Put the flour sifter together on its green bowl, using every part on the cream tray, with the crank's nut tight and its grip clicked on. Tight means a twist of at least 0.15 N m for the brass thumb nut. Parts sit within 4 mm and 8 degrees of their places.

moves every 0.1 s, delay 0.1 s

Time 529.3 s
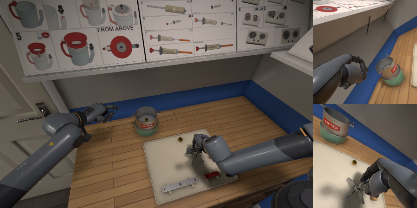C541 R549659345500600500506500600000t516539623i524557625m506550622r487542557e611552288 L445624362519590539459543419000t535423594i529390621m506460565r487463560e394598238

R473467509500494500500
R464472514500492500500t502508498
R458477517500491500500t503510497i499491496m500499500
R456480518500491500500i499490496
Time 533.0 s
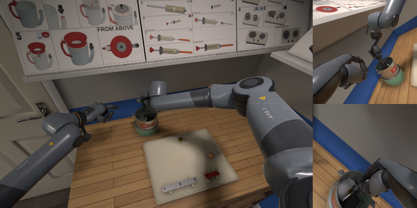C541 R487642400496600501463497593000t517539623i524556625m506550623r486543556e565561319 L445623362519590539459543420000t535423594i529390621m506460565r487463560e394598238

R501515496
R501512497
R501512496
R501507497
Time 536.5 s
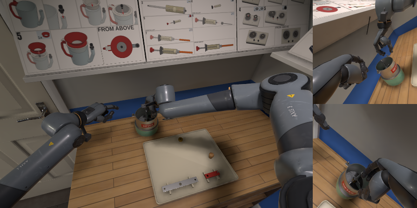C541 R495636383496600502465496594033t516522623i526572624m506572624r487540566e582555314 L445623362519590539459543420000t535423594i529390621m506460565r487463560e394598238

R523519451499502499500t500498500e519504488
R522520452499502499500i500501500m500501500e516506489
R523521452i500501500m500501500
R523522452499502499500m500501500
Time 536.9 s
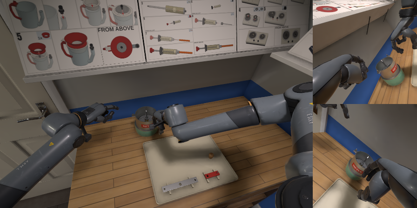C541 R504642365497600502468497595036t517521623i526573624m506573624r487540566e594556307 L445624362519590539459543420000t535423594i529390621m506460565r487463560e395599238

R522522454499502499500t500499500i500501500m500501500
R521522454499501499500
R521523455499502499500e509507491
R522524454499502499500
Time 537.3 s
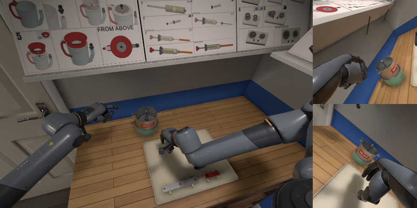C541 R513650344498600501470498595038t517520623i526574624m506574625r487540566e602559299 L445623362519590539459543420000t535423594i529390621m506460565r487463560e394598238

R521524456499502499500
R521525457499502499500
R519525462
R514525471500501499500
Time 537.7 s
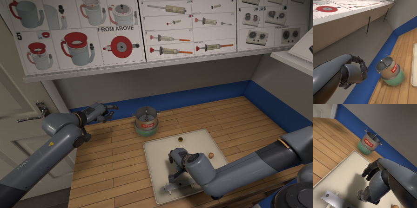C541 R524662322499600500473500596038t517519623i526574624m506574625r487540566e607564293 L445624362519590539459543420000t535423594i529390621m506460565r487463560e395598238

R509524481e496514502
R504520491e493512505
R502514496e492509506
R501507497
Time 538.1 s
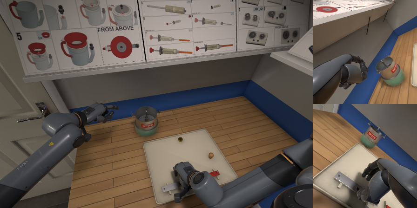C541 R528672314500600501474500597038t517519623i526574624m506574625r487540566e607570291 L445624362519590539459543420000t535423594i529390621m506460565r487463560e395598238

hold
hold
R502508499500499500500t500502500i500499500m500499500
R503514498500498500500t501506500i500497500m500497500r500500499
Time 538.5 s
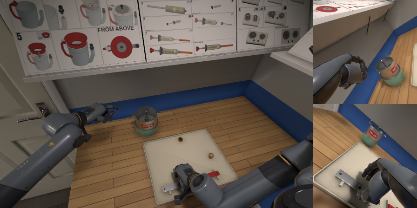C541 R528673313500600500474500597038t517519623i526574624m506574625r487540566e607570291 L445624362519590539459543420000t535423594i529390621m506460565r487463560e395598238

R502515498t500501500i500500501m500499500r500500501
R501513499t501507499i500497499m500496499r500500499
R501508499t500499500i500499500m500499500r500500501
hold
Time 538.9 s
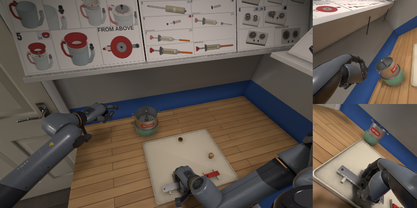C541 R528679313500600500472500596033t517523623i526573625m506572624r487540567e606574291 L445624362519590539459543420000t535423594i529390621m506460565r487463560e395598238

hold
Rt500501500i500498500m500498500
R500501499t500503500i500495500m500495500
hold
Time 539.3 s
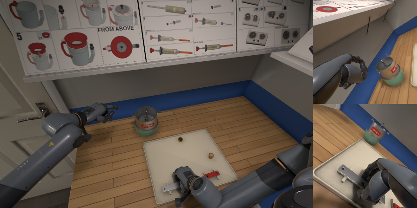C541 R528680313500600500472500596032t517523623i526572625m506571624r487540567e606574291 L445624362519590539459543420000t535423594i529390621m506460565r487463560e395598238

Rt500503500i500495500m500495500
R501501499t500503501i500495500m500495500
Ri500495500m500495500
Rt499500500i500495500m500499500
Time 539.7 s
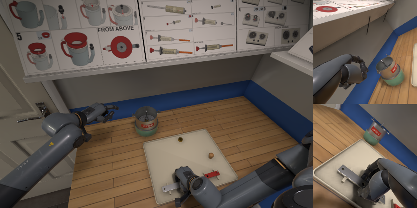C541 R528680313500600500472500596023t517526623i525566625m506565625r487540567e606574291 L445624362519590539459543420000t535423594i529390621m506460565r487463560e395598238

Rt500505499i500498499m500498499r500500499
Rt501515496i500494498m500494498r500500497
Rt503525492i499490497m500490496
Rt503526491i499488496m500489495r500500497
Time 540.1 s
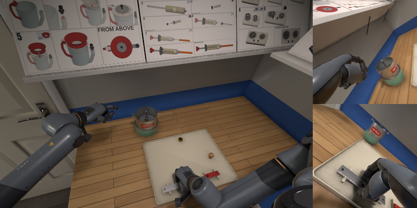C541 R528680313500600500472500596021t517526624i525563625m506564624r487540567e606574291 L445624362519590539459543420000t535423594i529390621m506460565r487463560e395598238

Rt503526491i499487495m500487494r500500497
Ri499486495r500500497
Rm500487495r500500497
Ri499487496r500500497
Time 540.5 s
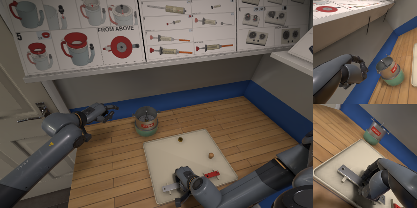C541 R528680313500600500472500596018t517528623i525563624m506563624r487540562e606574291 L445624362519590539459543420000t535423594i529390621m506460565r487463560e395598238

hold
Rr500501497
hold
R500493499
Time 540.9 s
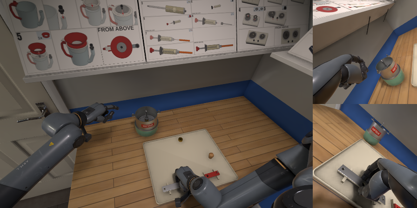C541 R528680313500600500472500596018t517528623i525563625m506563624r487540559e606574291 L445624362519590539459543420000t535423594i529390621m506460565r487463560e395598238

R500483500r500501499
R497475507
R493473515
R487474526e492486514
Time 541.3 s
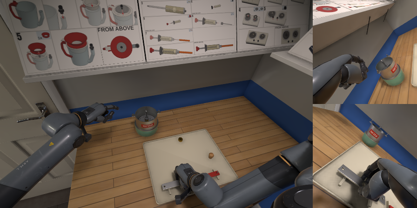C541 R528673315500600500472500596018t517528623i525563625m506563625r487542557e607570291 L445624362519590539459543420000t535423594i529390621m506460565r487463560e395598238

R482475535500501500500e487488519
R481475539e485488520
R481476539500501500500
R481476539
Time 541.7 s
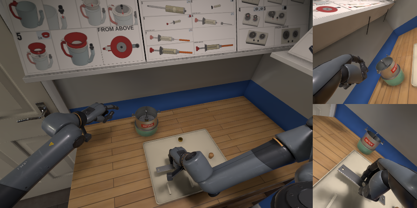C541 R522663327500600500473500596018t517528623i525563625m506563625r487542557e604563296 L445624362519590539459543420000t535423594i529390621m506460565r487463560e395598238

R480475539500501500500
R481476539
R480476540501501500500e476494521
R480477541501502500500e473494522
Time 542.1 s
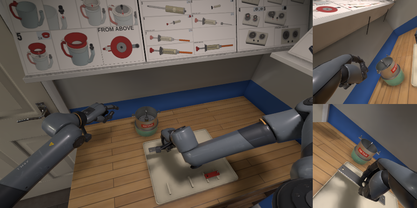C541 R512651347500600499475501597018t517528623i525563625m506563625r487542557e598560303 L445624362519590539459543420000t535423594i529390621m506460565r487463560e395598238

R480479540e472494521
R480481541
R480483542501501500500
R479487542
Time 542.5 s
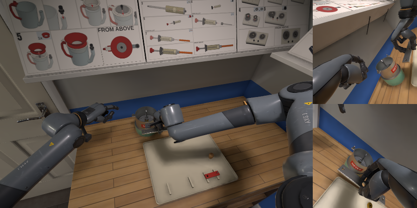C541 R503641366500600500477500597018t517528623i525563625m506563625r487542557e589557310 L445624362519590539459543420000t535423594i529390621m506460565r487463560e395598238

R479490543500502500500
R479494543e456505518
R480497541e454505516
R483500534501501500500
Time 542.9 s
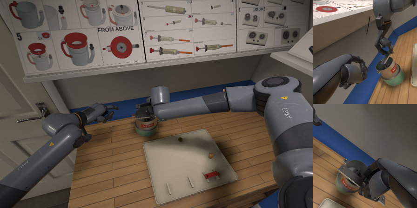C541 R494637384500600499479501598018t517528623i525563625m506563625r487542557e575557317 L445624362519590539459543420000t535423594i529390621m506460565r487463560e395599238

R487503527
R493508517
R497510508
R500508501501501500500
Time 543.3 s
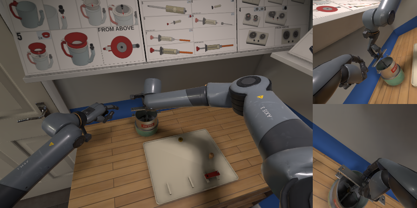C541 R487638399500600499480501598018t517528623i525563625m506563625r487542557e563560320 L445624362519590539459543419000t535423594i529390621m506460565r487463560e395598238

hold
hold
hold
R502502498
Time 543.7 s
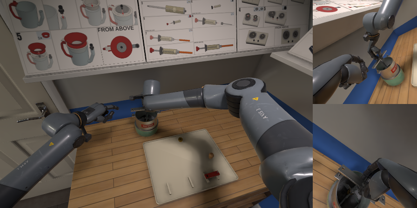C541 R486640400500600500480500598018t517528623i525563625m506563625r487542557e561561320 L445624362519590539459543420000t535423594i529390621m506460565r487463560e395598238

R502504498501499500500
R502506498501498500500
R502506498
R501505497501499500500
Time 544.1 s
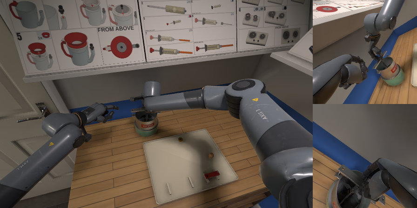C541 R486641400500600500479500598018t517528623i525563625m506563625r487542557e562562320 L445624362519590539459543420000t535423594i529390621m506460565r487463560e395598238

R501505497
R501506497
R501506497
R501506497
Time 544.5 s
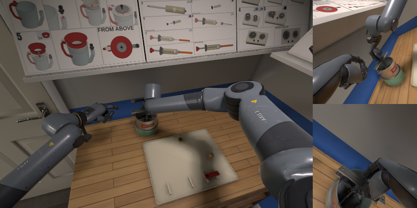C541 R487644401500600501478499598018t517528623i525563625m506563625r487542557e561564320 L445624362519590539459543420000t535423594i529390621m506460565r487463560e395598238

R501506498
R501505498
R501505497
R501507497
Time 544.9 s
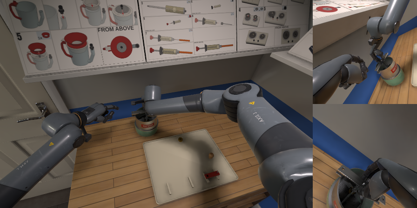C541 R486646401500600501478499598018t517528623i525563625m506563624r487542557e561565320 L445624362519590539459543420000t535423594i529390621m506460565r487463560e395598238

R501510497
R501501498500500500500
L500501500
hold
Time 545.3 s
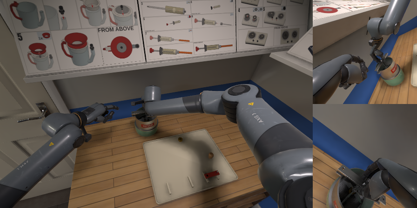C541 R486646401500600502478498598018t517528623i525563625m506563624r487542557e560566320 L445624363519590539459543420000t535423594i529390621m506460565r487463560e395599239

hold
hold
hold
hold
